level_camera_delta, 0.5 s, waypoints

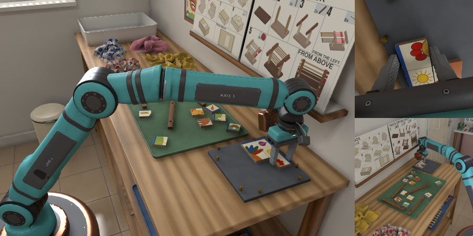R 329 615 709, 0 100 0, -93 0 -36, 52. Camera 646, 0 55 84, 100 0 0

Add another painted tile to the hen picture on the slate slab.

R419478641500564499500
